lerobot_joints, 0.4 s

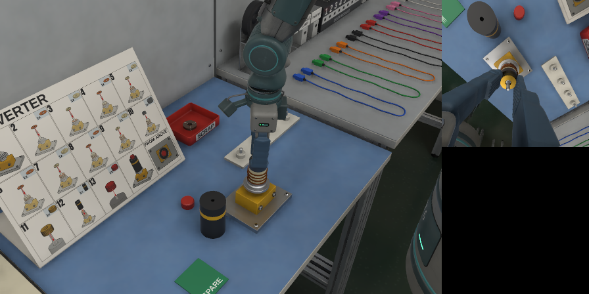R joints 7 40 118 -11 20 166, 503 -71 145, 3 -7 -100, 31 -95 7, 26. Torso joints 337. Base. Camera 334 632 748, 26 -73 -64, -94 -34 1
{"j1.pos": 6.6, "j2.pos": 40.1, "j3.pos": 118.3, "j4.pos": -10.8, "j5.pos": 19.9, "j6.pos": 165.6, "grip.pos": 29, "t1.pos": 336.6, "forward.pos": 0.0, "left.pos": 0.0, "turn_left.pos": 0.0}

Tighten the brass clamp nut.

{"j1.pos": 6.6, "j2.pos": 40.1, "j3.pos": 118.1, "j4.pos": -10.6, "j5.pos": 20.2, "j6.pos": 165.7, "grip.pos": 47, "t1.pos": 336.7, "forward.pos": 0.2, "left.pos": -0.1, "turn_left.pos": 0.0}
